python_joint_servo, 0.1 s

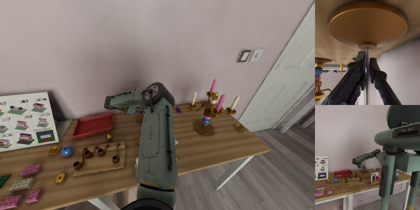R joints 21 111 -122 83 75 -99 -49, 845 -58 63, 21 -79 -57, 97 26 -1, 7. Torso joints 577. Base. Camera 242 -19 561, 78 -18 -59, -22 -98 0
arm.servo_j([0.366, 1.946, -2.126, 1.457, 1.309, -1.736, -0.847])
arm.gripper.move(0.007)
torso.move(0.577)
base.move(0.000, 0.000, 0.000)

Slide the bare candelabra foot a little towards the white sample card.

arm.servo_j([0.385, 1.975, -2.114, 1.502, 1.321, -1.743, -0.827])
arm.gripper.move(0.000)
